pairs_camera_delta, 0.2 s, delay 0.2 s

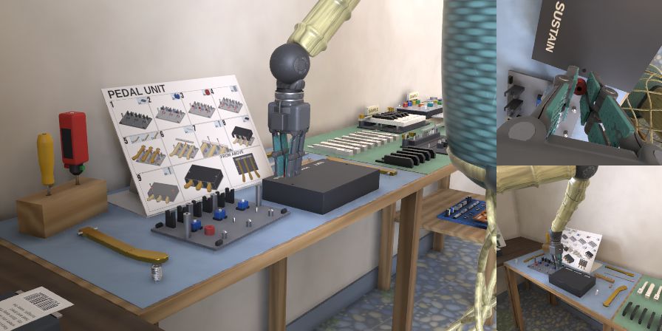R 89 5 1312, 0 97 26, 81 15 -57, 15. Camera 432, 0 -97 -26

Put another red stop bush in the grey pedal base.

position x=-64 y=+20 z=-49 rotation rx=-0.1 ry=-0.1 rz=+0.3 grip=-3
